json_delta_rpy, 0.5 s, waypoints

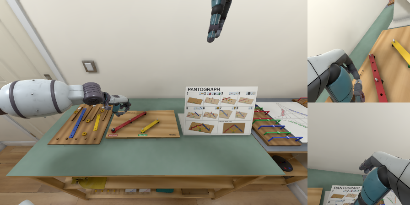R 689 -14 528, 0 0 -100, 99 -11 0, 119, tips 21 -14 152, 30 130 154, 6 130 155. L 599 389 82, 6 1 -100, -96 26 -5, 3, tips 24 -40 133, 27 -73 136, 8 -55 82. Base. Camera 210 30 570, 72 27 -63, 35 -94 0

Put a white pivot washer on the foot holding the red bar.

{"right": {"position": {"x": 0.5, "y": 0.3, "z": -0.5}, "rotation": {"roll": 0.1, "pitch": -0.1, "yaw": 0.5}, "thumb": {"thumb_x": -0.1, "thumb_y": 0.1, "thumb_z": 0.0}, "index": {"index_x": 0.0, "index_y": -0.1, "index_z": 0.0}, "middle": {"middle_x": 0.0, "middle_y": -0.1, "middle_z": 0.0}}, "left": {"position": {"x": -0.8, "y": -34.6, "z": -27.4}, "rotation": {"roll": 0.0, "pitch": 0.0, "yaw": -3.1}, "grip": 0.00, "thumb": {"thumb_x": 0.6, "thumb_y": -4.8, "thumb_z": -1.9}, "index": {"index_x": 0.7, "index_y": 4.3, "index_z": -1.9}, "middle": {"middle_x": 0.0, "middle_y": 0.0, "middle_z": -0.1}}, "base": {"forward": -0.1, "left": 0.0, "turn_left": 0.0}}
